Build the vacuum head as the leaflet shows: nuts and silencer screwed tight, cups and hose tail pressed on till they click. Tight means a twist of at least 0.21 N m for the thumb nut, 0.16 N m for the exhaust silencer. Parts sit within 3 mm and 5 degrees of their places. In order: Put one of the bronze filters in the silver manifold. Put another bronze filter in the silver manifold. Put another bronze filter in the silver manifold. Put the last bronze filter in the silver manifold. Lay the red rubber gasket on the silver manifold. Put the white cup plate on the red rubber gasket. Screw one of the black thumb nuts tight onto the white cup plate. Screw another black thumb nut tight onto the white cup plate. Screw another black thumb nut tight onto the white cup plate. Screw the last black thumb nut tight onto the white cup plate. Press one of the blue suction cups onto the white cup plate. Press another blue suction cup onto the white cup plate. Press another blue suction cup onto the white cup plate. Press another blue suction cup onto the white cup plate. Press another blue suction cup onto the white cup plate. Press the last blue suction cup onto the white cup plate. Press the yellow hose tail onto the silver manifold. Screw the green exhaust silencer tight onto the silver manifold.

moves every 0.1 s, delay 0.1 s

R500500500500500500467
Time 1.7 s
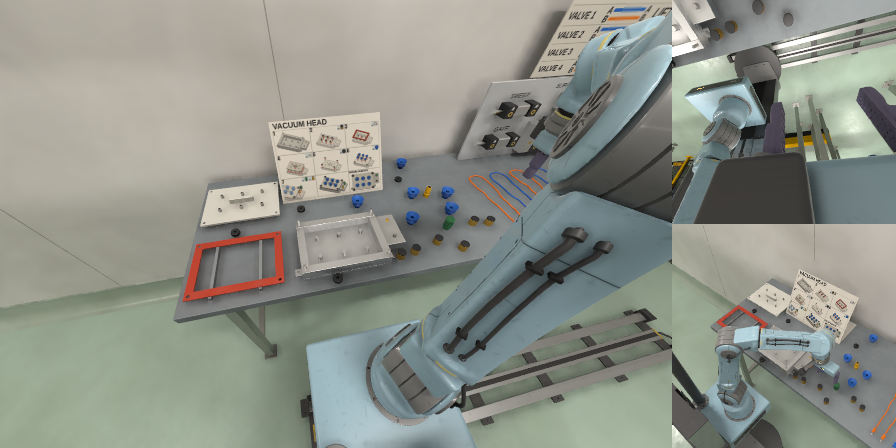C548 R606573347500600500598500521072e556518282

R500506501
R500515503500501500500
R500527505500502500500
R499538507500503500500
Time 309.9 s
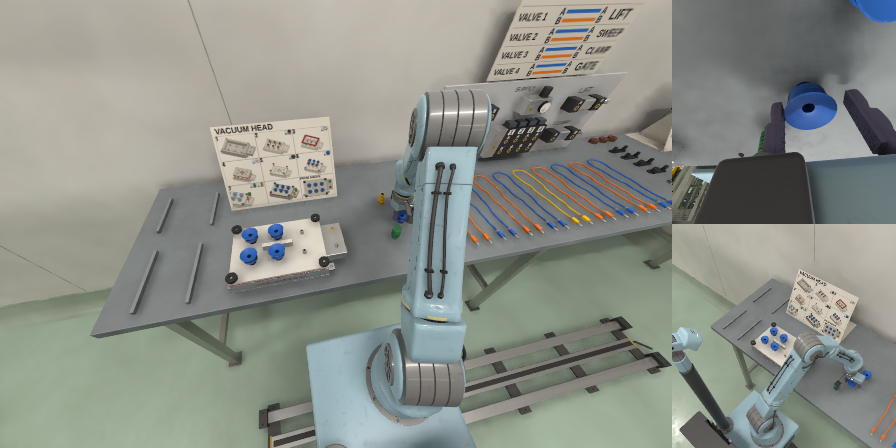C548 R557651387500600500594500534059e544540333

hold
hold
hold
hold
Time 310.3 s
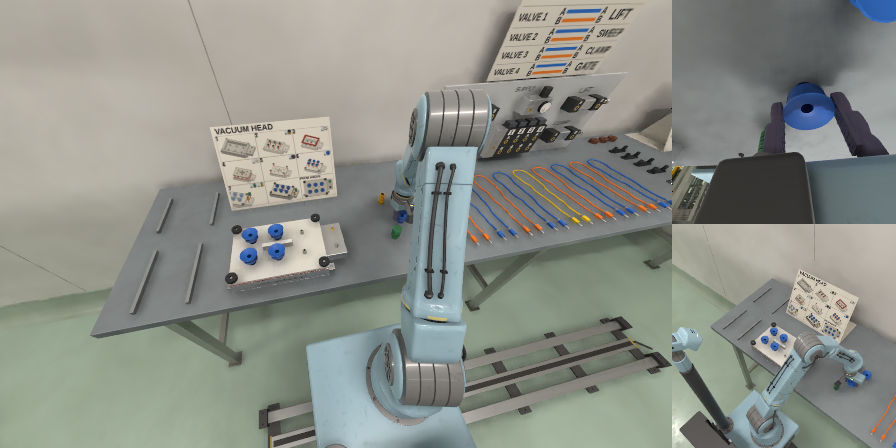C548 R557651387500600500594500534046e544540333

hold
hold
R500500501500500500490
hold
hold
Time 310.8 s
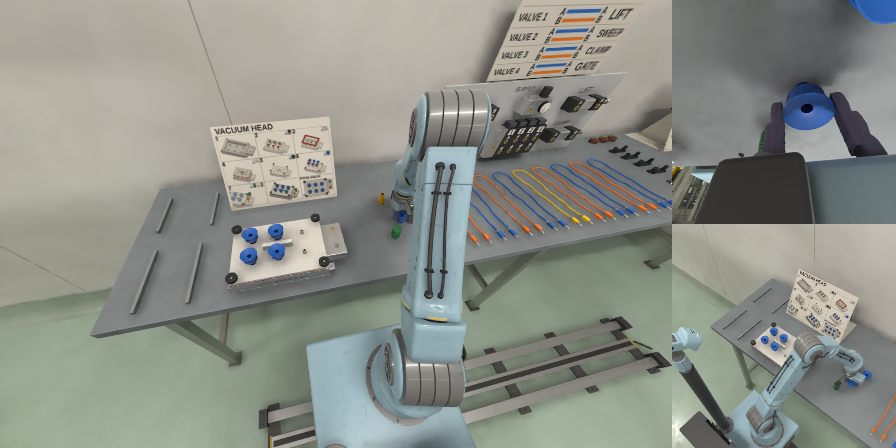C548 R557651387500600500594500534045e544540333

hold
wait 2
R499490499
R495479498
R481474494
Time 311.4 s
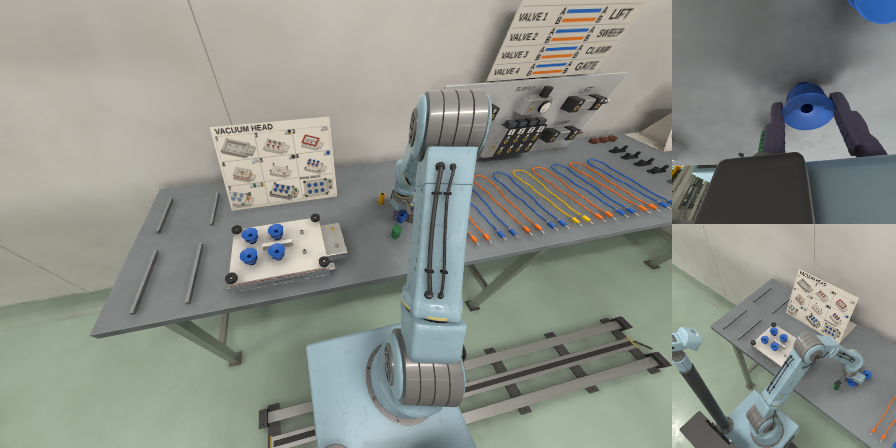C548 R557648387500600500594500534045e543538330

R465474490499501500500
R455478487499502499500
R452483486
R450486486500501500500
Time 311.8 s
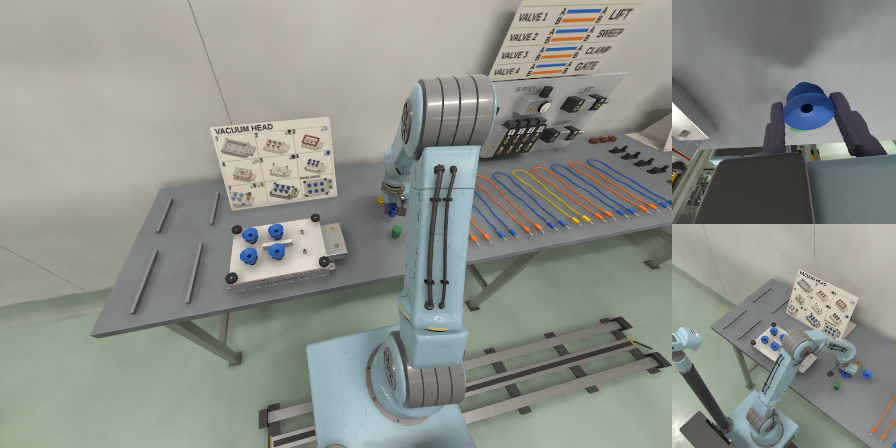C548 R544638383500600500595500532045e536533323

R450486485500501501500
R450487485500501501500
R449487485500502500500
R450487486
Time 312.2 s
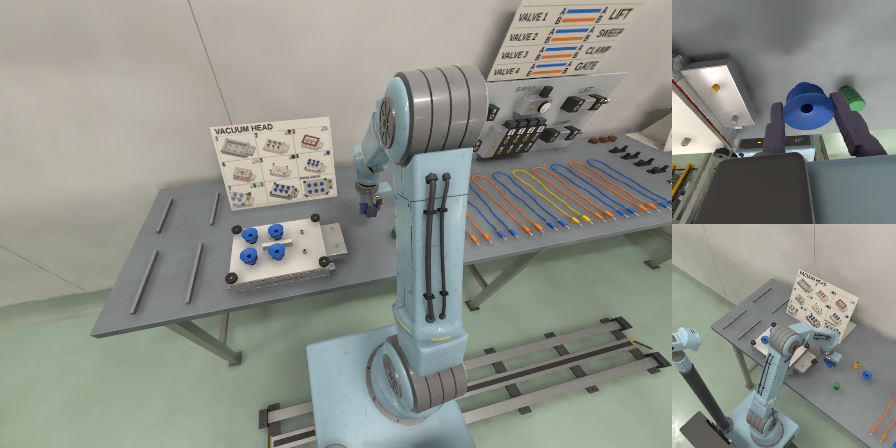C548 R522632377500600500595500530045e527528314

R451488486499501500500
R450488486
R451487486500501500500
R451487485500502501500
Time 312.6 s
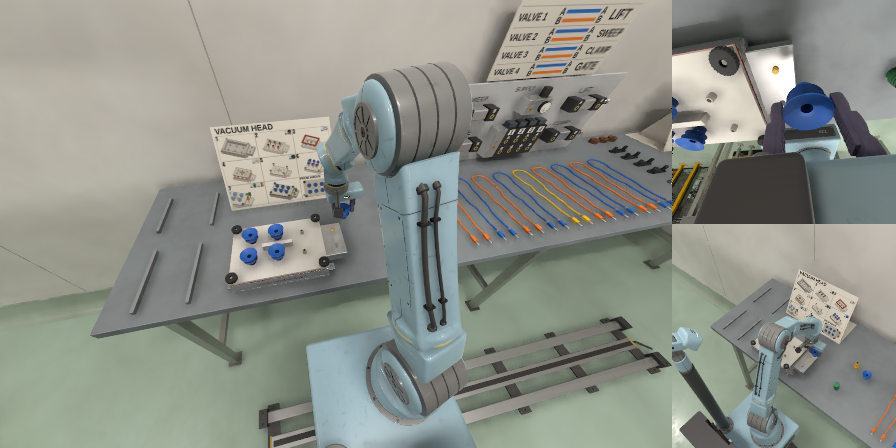C548 R497626370501600500596499528045e518527307

R449489485
R451494486500501500500
R455500487500501500500
R470508491
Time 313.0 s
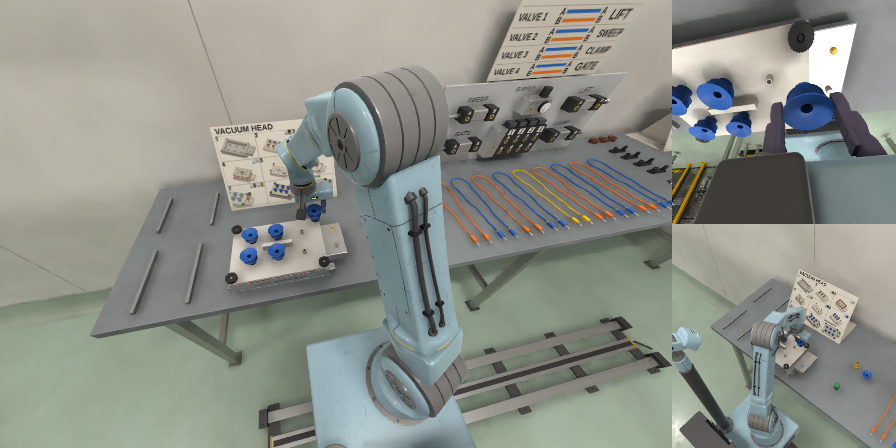C548 R475622363500600500597500526045e510528304

R487514496
R496512500
R499507500
hold
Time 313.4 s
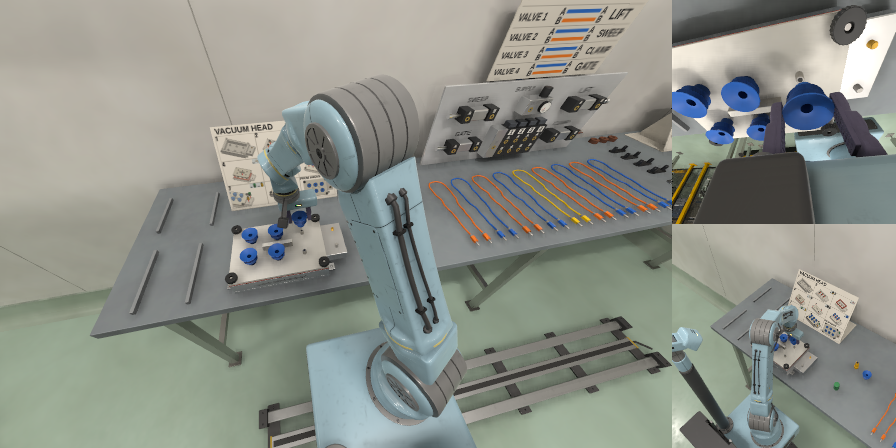C548 R469626362500600500597500526045e507530306

hold
hold
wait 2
R500506500
R500511499
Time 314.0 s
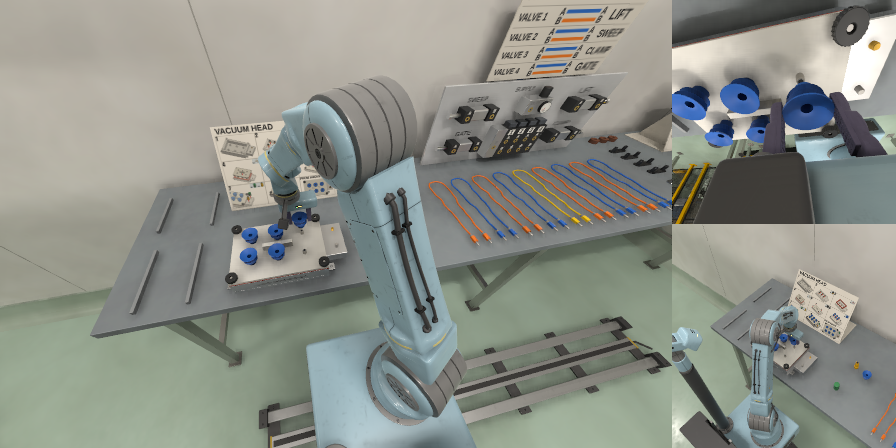C548 R469627362500600500597500526045e507530306

R499512499
R500509500500501500500
R500508500
R500507500
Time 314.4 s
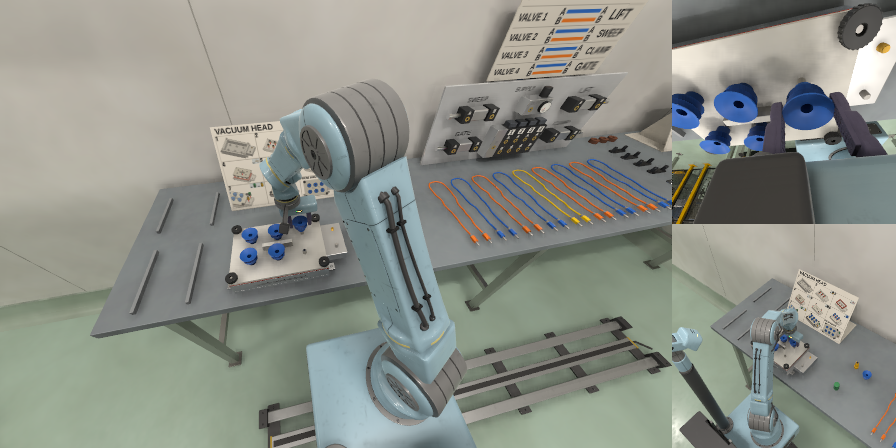C548 R469631361500600500597500525045e506531308

R500506500
R500506500
R500506500
R500506500
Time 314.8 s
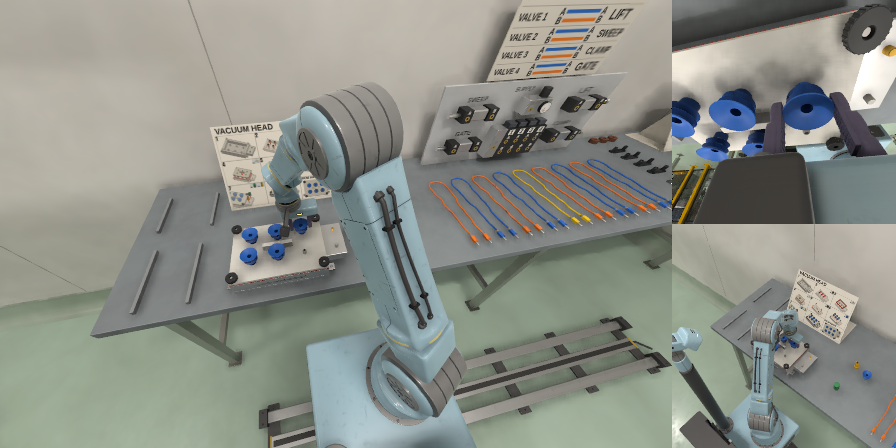C548 R469635361500600500597500525045e505532309

R500507500
R500506500
R500505500
hold
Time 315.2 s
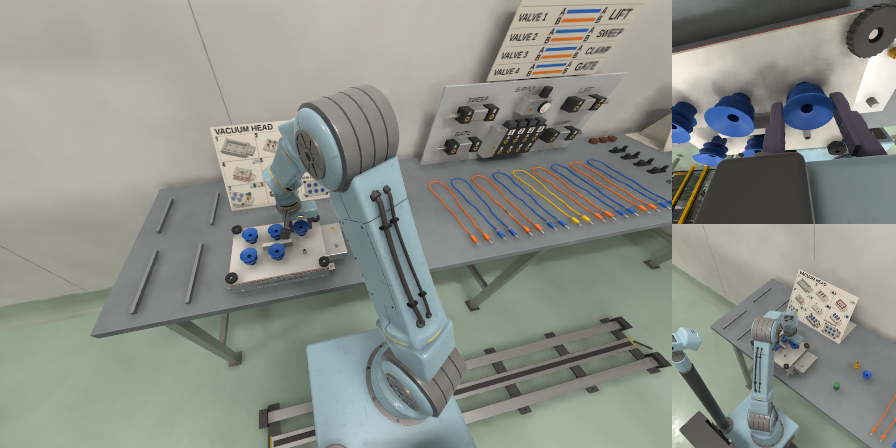C548 R469636362500600500597500525045e504533310

hold
R500502500
R500500500
R500499500
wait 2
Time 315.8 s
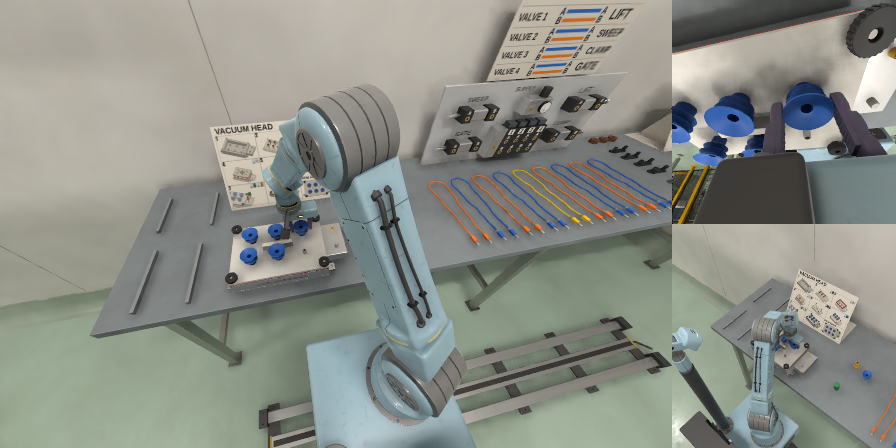C548 R469636361499600500597501525045e505533310

R500499500500499499515
R500499500500499499507
hold
hold
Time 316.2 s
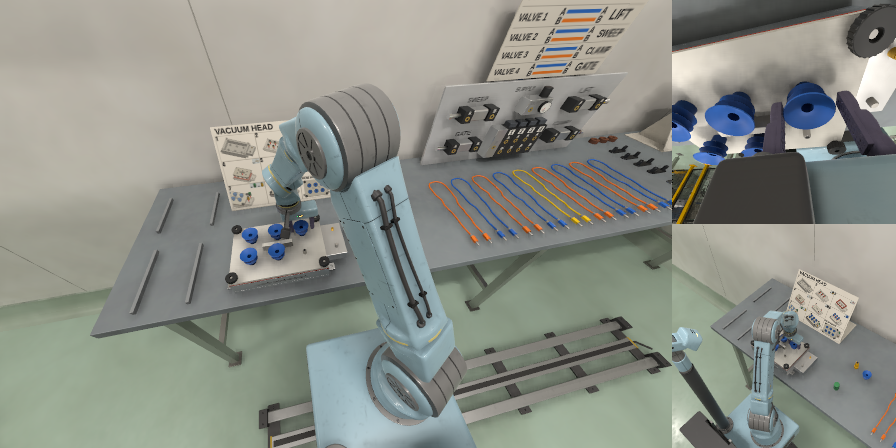C548 R469636361500600500597500525052e505533310

R500500500
R499499500
R498493500
R499485500
R508479504
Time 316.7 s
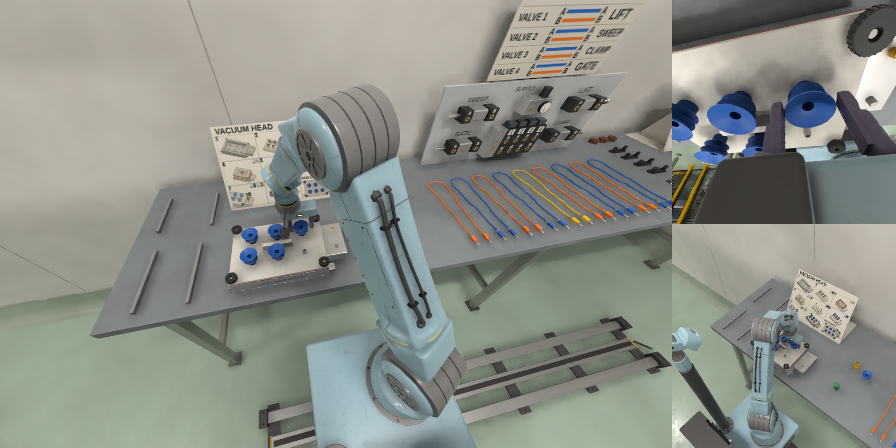C548 R469634361500600500597500525052e505532308

R522478512
R535483519500499500500
R542493522
R545501524500499500500
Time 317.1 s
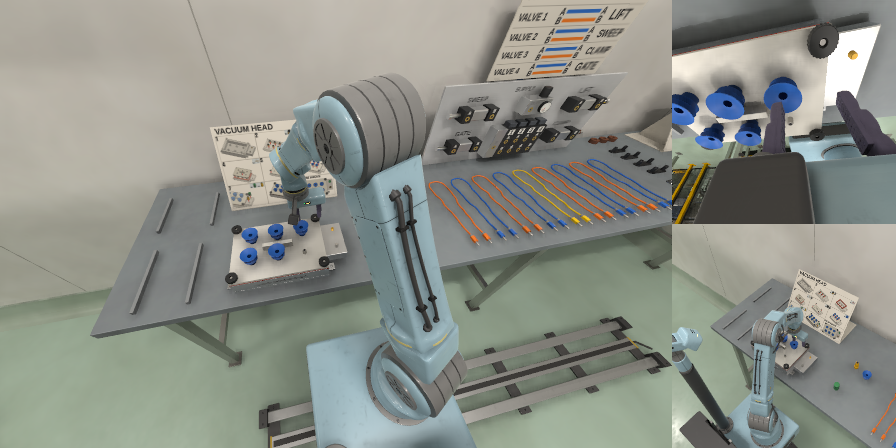C548 R480626367500600500596500526052e513529309

R545504524500499500500
R546505524500499500500
R545505525500499500500
R545505525500499500507
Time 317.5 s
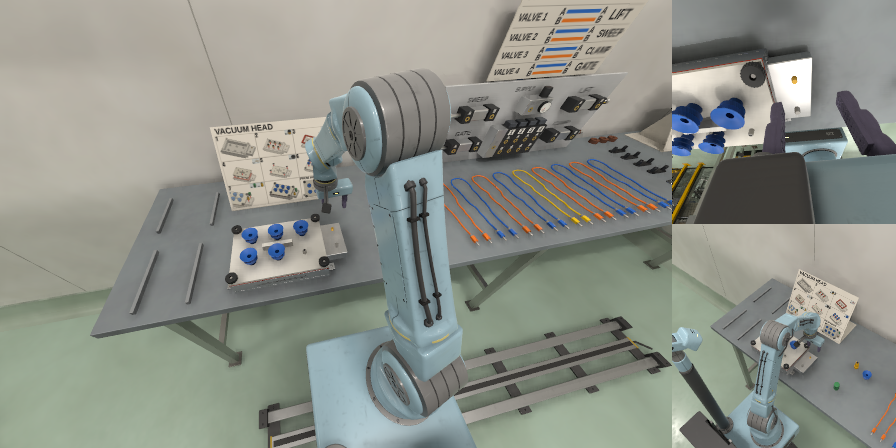C548 R500627378500600500596500528052e520530315

R546505524500499500500
R545505523501499500500
R545505524501499499500
R545505525500499499500
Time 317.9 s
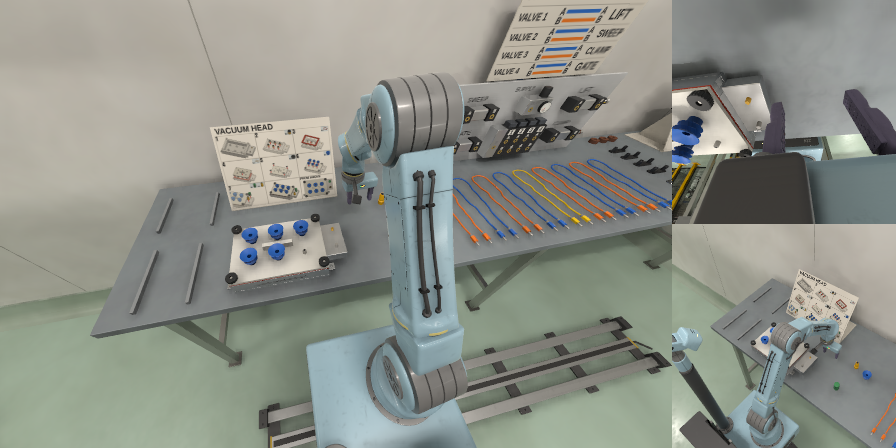C548 R520630388500600500596500530059e528533322

R545505524500499500500
R546505524500498500500e517512519
R546505524
R544507524500499500500
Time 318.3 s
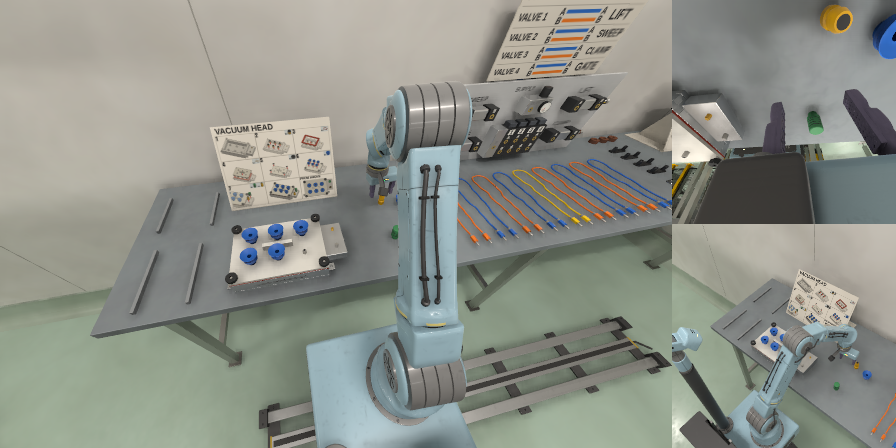C548 R540632399500600499595500532059e536539331

R544510523501499500500
R538514520
R528518516
R517518509500499500500
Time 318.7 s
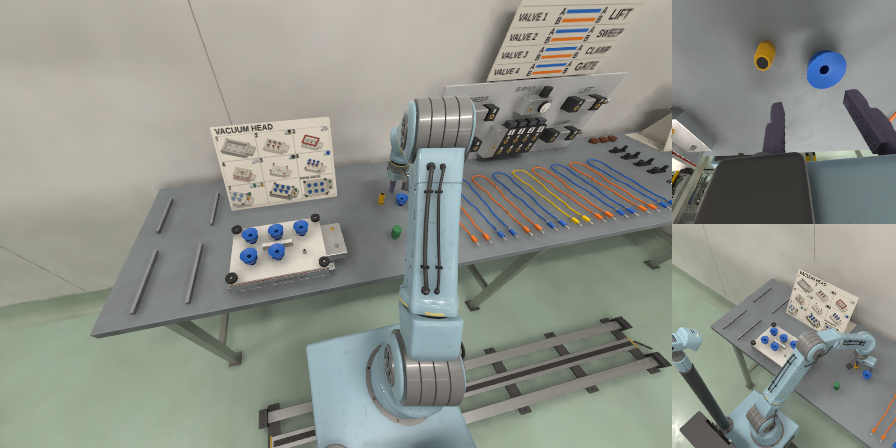C548 R556636408500600500594500533059e543545338

R507514503
R501509501
R500505500
R500503500
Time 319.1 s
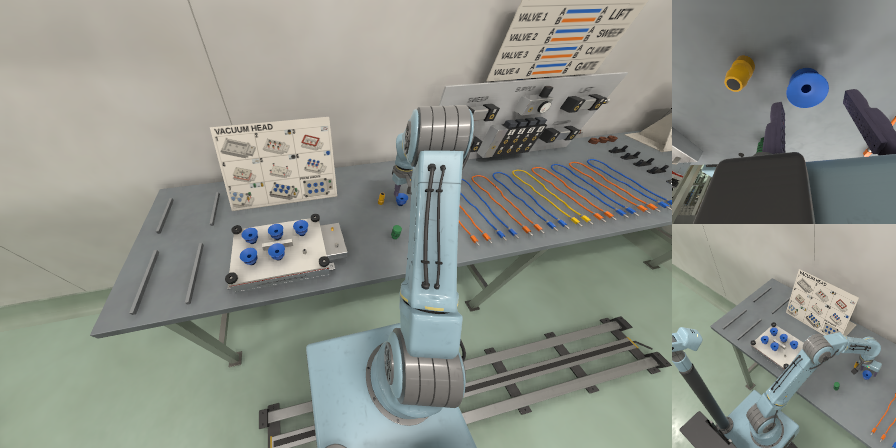C548 R560642410500600500594500534059e546549342

hold
hold
hold
R501509499
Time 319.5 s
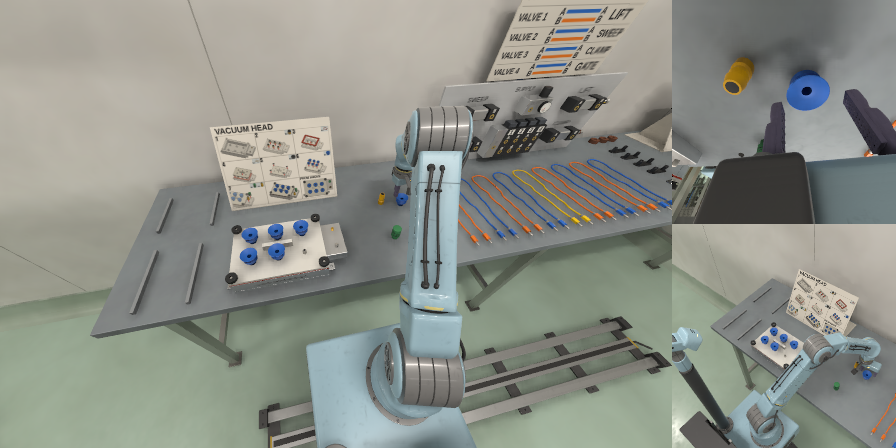C548 R560643410500600500594500534059e546549342

R501518499
R500519500
R500512500
R501506500
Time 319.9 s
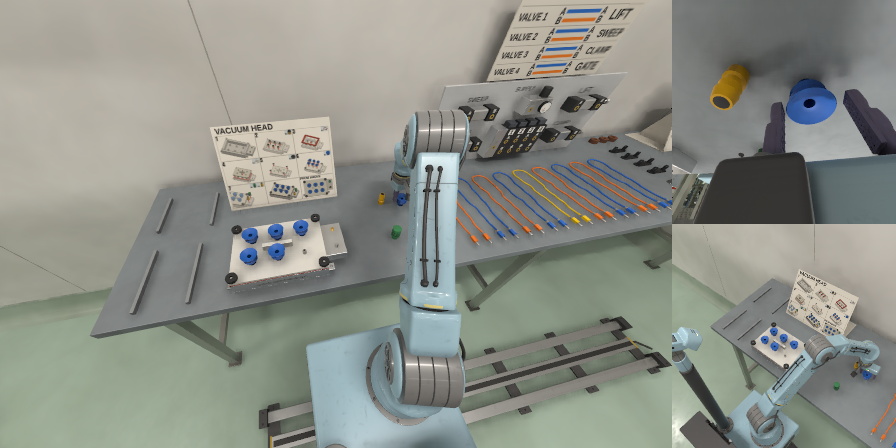C548 R561649410500600500594500534059e546551344

R502503500
hold
hold
R500500501500500500480
hold
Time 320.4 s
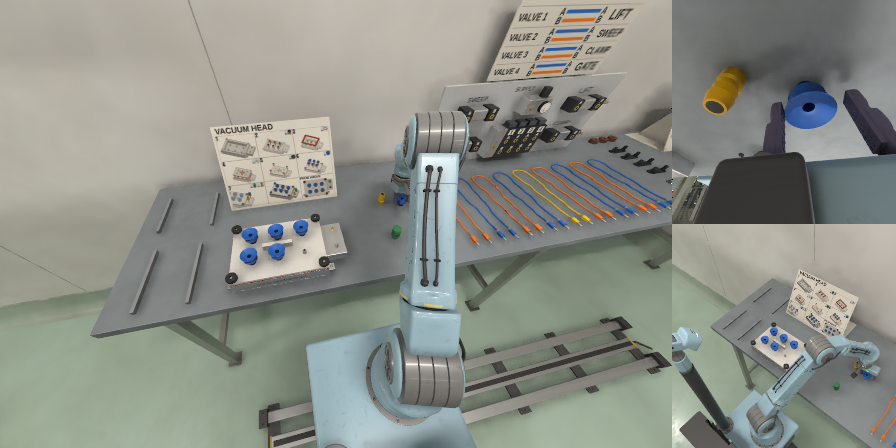C548 R561650410500600500594500534059e546552345

R501500500
hold
hold
hold
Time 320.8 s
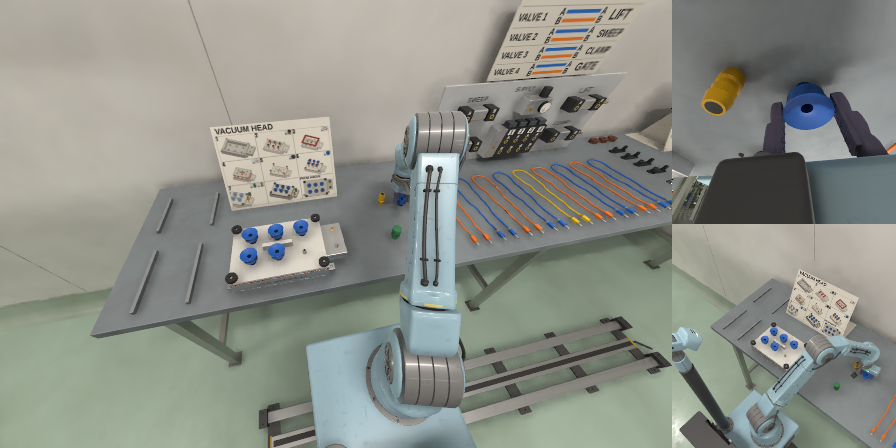C548 R561650410500600500594500534045e547552345

hold
R500500500500500500490
hold
hold
hold
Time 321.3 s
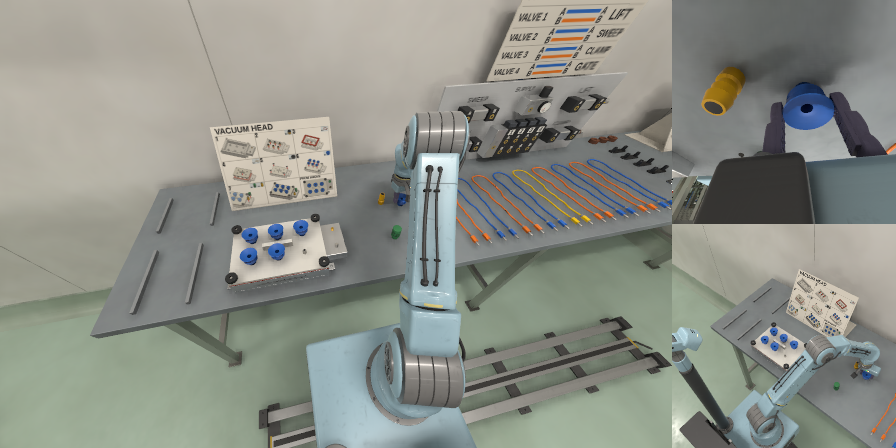C548 R561650410500600500594500534045e547552345

hold
R499490500
R496480497
R485475488
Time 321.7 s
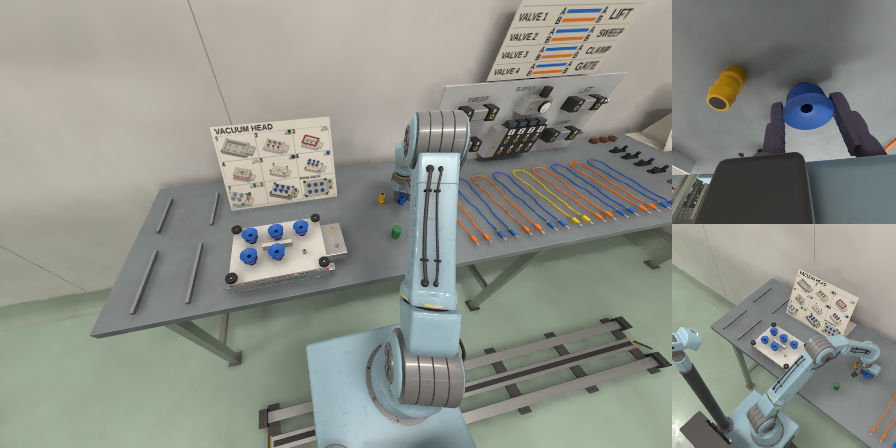C548 R561646410500600500594500534045e546550343

R473475479
R464479472
R461484470
R460488469500501500500
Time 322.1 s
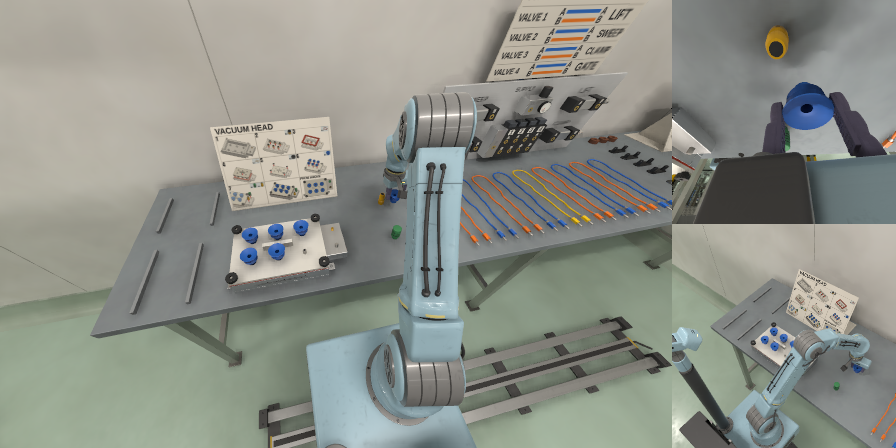C548 R546637399500600500594500534045e538539332

R459489468
R459490468
R459490469
R459489469499500500500
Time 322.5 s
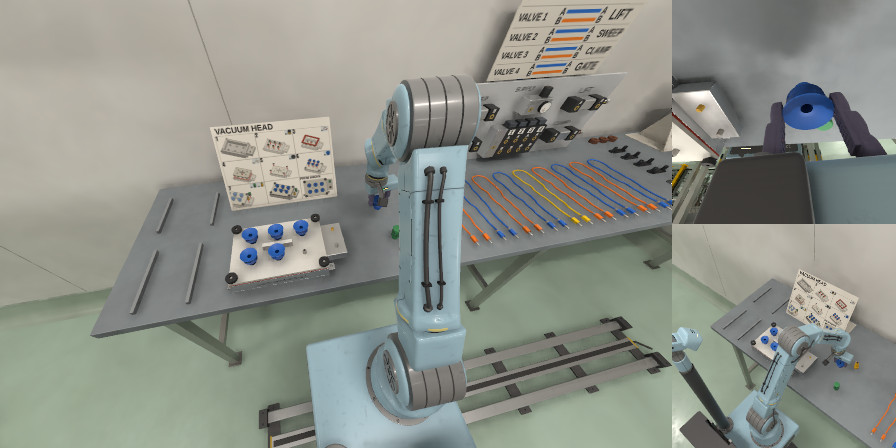C548 R528633385500600501594500533045e531531320

R460489469
R459490469
R459490468
R460490469
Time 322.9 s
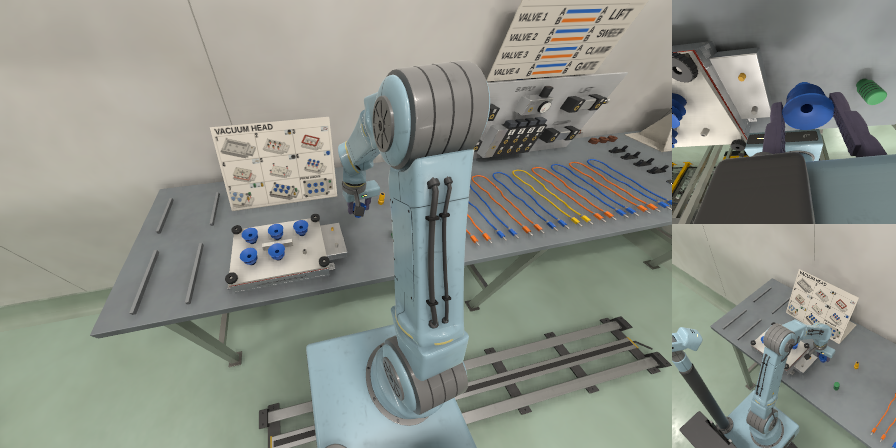C548 R511628371500600500595499533045e525526309

R459489468
R459489468
R460490470
R460491469
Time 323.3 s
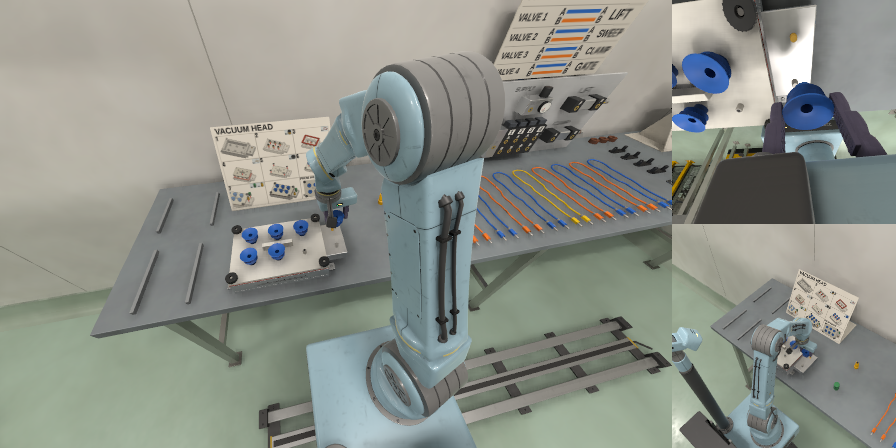C548 R495624359500600500595499533045e522524301

R460492469
R461498469
R465504473
R477510482
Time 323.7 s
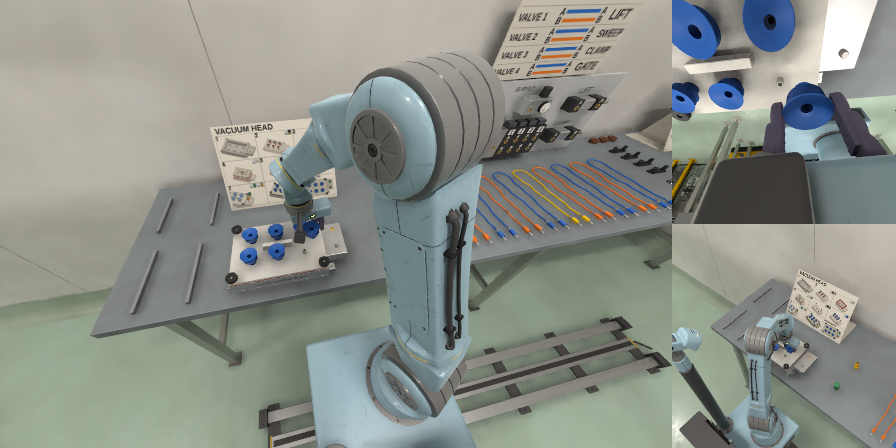C548 R476622344501600500595499533045e517522294

R490513493
R497511498
R499506499500501500500
R500502500
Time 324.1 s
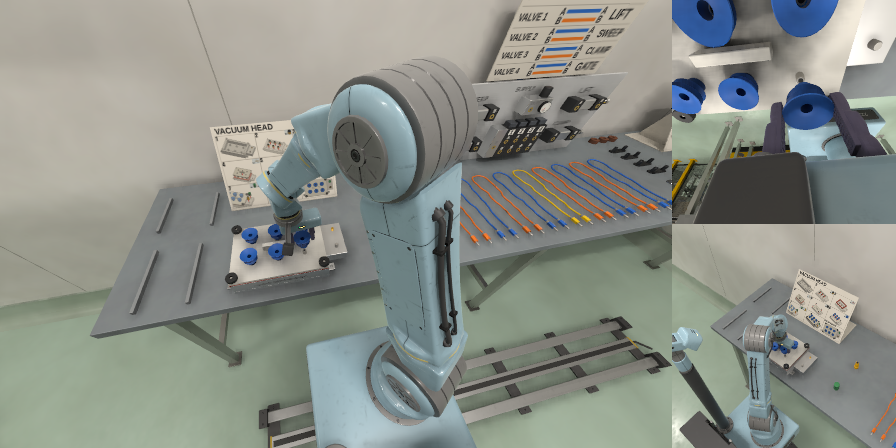C548 R473627342500600500595500532045e515523295

hold
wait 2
R500501500
hold
R500500500
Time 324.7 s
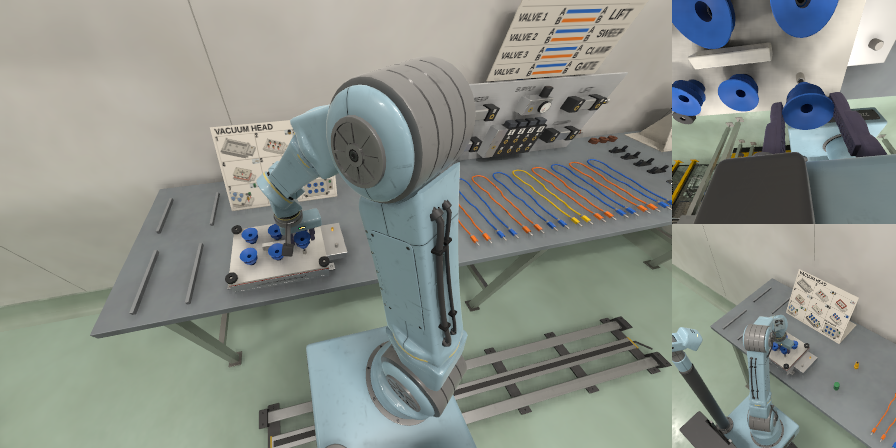C548 R473627342500600500595500532045e515524295

hold
R500500500
R500505500499500501500
R500509500499500502500
R500510500
